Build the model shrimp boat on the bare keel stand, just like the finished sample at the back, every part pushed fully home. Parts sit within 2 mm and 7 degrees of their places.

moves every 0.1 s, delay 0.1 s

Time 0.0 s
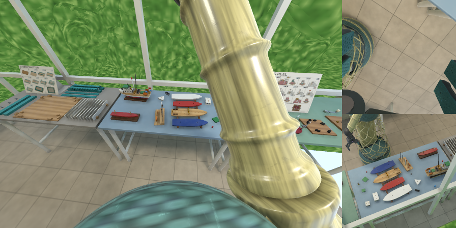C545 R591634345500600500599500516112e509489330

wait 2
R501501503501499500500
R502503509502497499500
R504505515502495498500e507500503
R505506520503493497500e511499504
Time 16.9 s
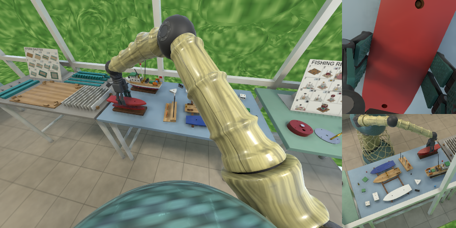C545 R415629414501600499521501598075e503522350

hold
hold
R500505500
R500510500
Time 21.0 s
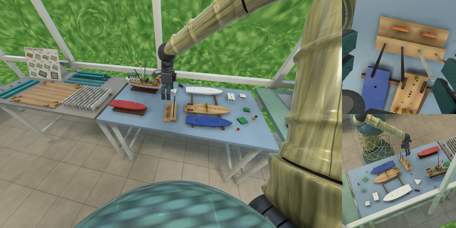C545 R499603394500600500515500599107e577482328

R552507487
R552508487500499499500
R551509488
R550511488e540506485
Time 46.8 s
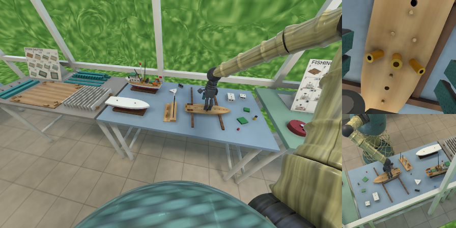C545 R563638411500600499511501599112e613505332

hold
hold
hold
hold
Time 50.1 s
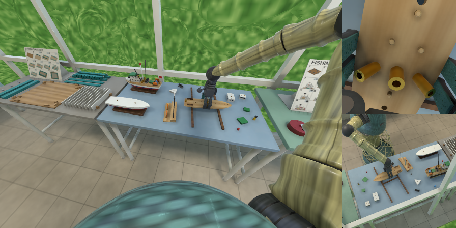C545 R560631414500600500511500599102e611502331

R468466525e477493508
R461474525500501500500e470496514
R457479524
R454484522501501500500
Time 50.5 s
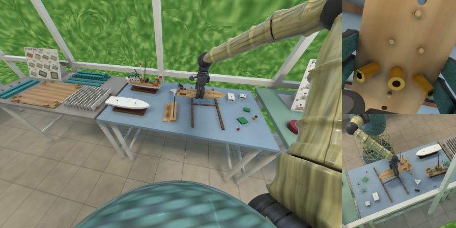C545 R544618425501600499512501599102e598500337

R451488520
R449492517500501501500
R448493514500501501500e464506516
R448495512501501500500e464506514
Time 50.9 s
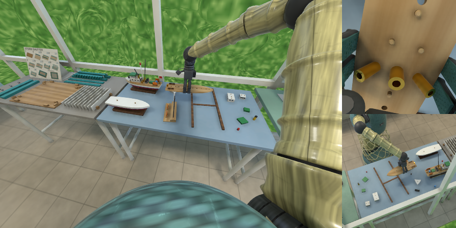C545 R522614433501600499514501599102e581501345

R448497510501501500500
R447498507
R447499505501501501500
R447499504
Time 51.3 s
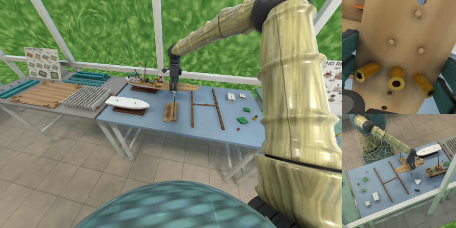C545 R501614436501600500515500599102e568504349

R447500502500501500500
R446501499500501500500e463510507
R446501497
R447502495501501501500
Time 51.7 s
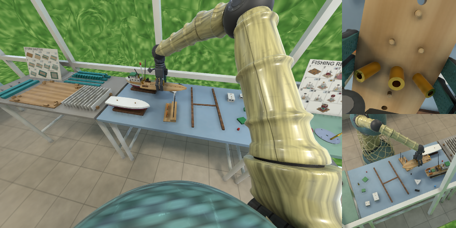C545 R478614437501600499517500599102e550507353

R447502494501502501500
R448503491
R448504489500501500500
R449504486e466511499
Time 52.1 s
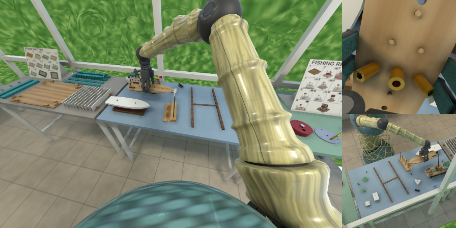C545 R451616433500600500519500598102e528512353

R450505483
R451506481500501501500
R452506478
R455509474
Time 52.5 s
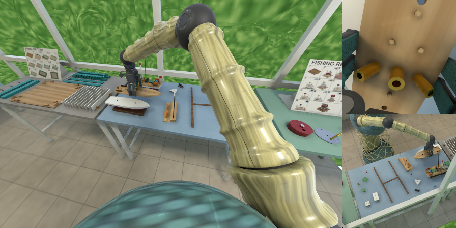C545 R429619425500600499520500598102e513517351

R460513472501501500500
R471517476
R482518483
R492512491
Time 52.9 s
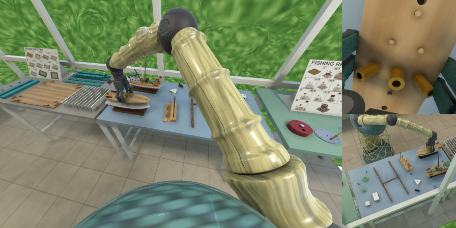C545 R416625416501600501521499598102e504518349

hold
hold
hold
hold
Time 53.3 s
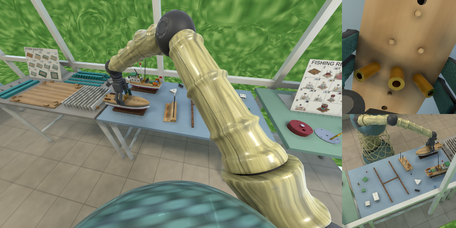C545 R415628414500600500521500598102e502519348

R501499500
hold
R501499500
hold
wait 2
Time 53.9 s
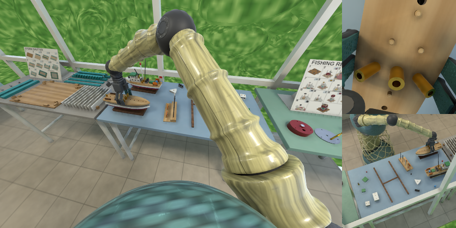C545 R415628415500600500521500598102e502519348

R501502499499500500500
R501505499
R501505499
R500504499
R500504499
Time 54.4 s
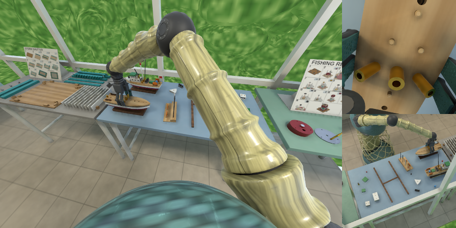C545 R416629414500600499521501598102e502520349

R500505500e502505504
R500505500e503505504
R501504500e501503502
R500502499e500501500
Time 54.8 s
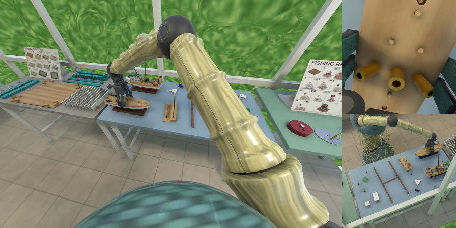C545 R416632414500600499521501598102e502522350

Re499501500
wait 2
R500500499
R500500500500500500510
R500499500500500500509
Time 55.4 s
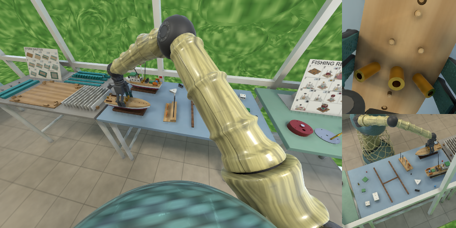C545 R416632414500600499521501598103e502522350

hold
hold
R500498499
R500488500
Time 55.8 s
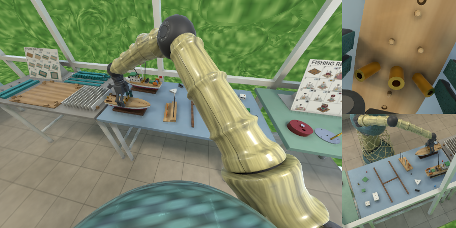C545 R416631414500600499521501598111e503521350

R502475500
R510467500500502500500
R522467501500503500463
R536477505500504500500
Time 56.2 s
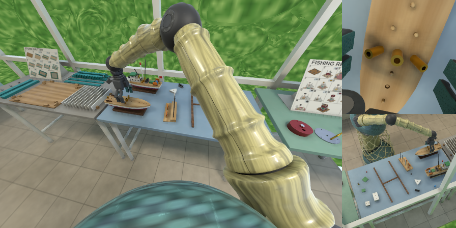C545 R419621414500600500523500597111e505516348

R546487510499505500500
R550496515499506500500
R550501519500506500500e534493507
R548503521500506500500e533498508
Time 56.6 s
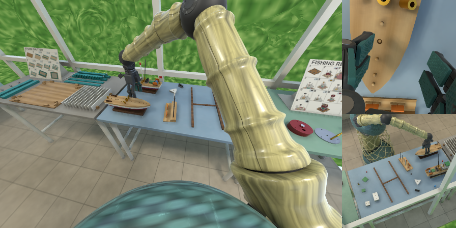C545 R442616421500600500532500595074e523506348

R548505522500506499500e529501508
R546507525500507499500e525504508
R545508527500507500500
R544508528500507500500
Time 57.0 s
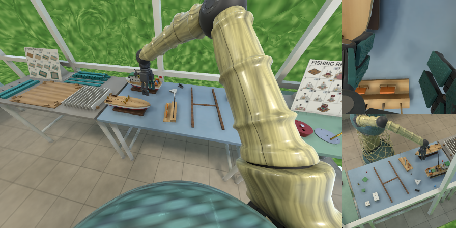C545 R463619431500600499541501591074e535508352

R543508529500507499500
R541510531500507499500
R540511532500507500500
R539510533501507500500
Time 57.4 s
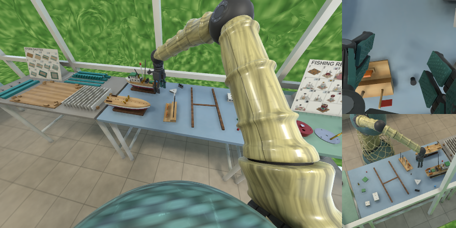C545 R481623445500600499551501586074e543514356

R539511535501507499500
R535512537501506499500e511528514
R532514538500506500500
R531517540500506500500
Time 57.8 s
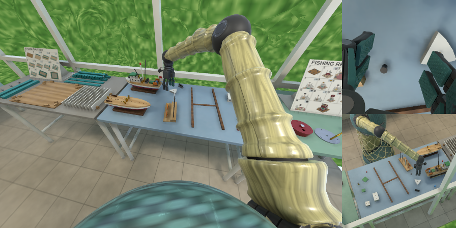C545 R498629461500600499559501580074e548526363

R526519539501505500500
R516522530501504499500
R507523520501503499500
R501514510
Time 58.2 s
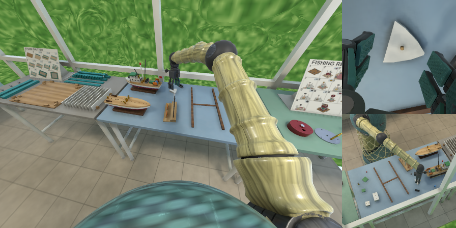C545 R506637474500600498564501577074e547540367

R500504502
hold
hold
hold
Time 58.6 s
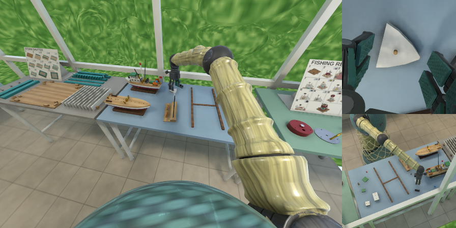C545 R506639476500600499565500576074e545545369

hold
hold
R499500500
hold
R499500500
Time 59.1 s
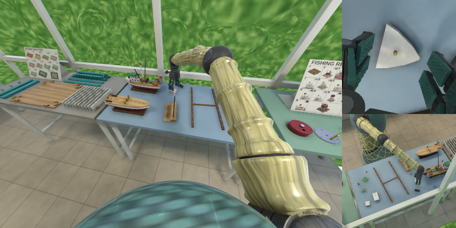C545 R506640476500600499565500576074e545545369

hold
hold
R501509499
R501519499
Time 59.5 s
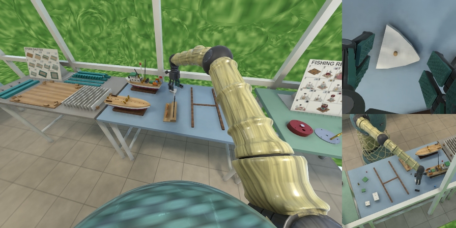C545 R506641476500600500565500576074e545545369

R501520500500501500500
R500515500
R500507499
hold
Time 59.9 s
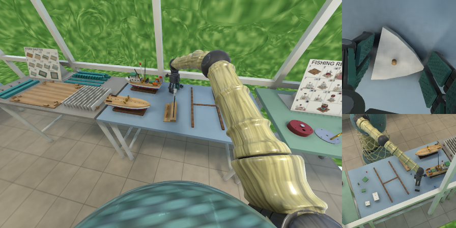C545 R506648475500600499565500576074e545549370

R500499500
R500500500500500500460
R499500500500500500460
R499500500500500500460
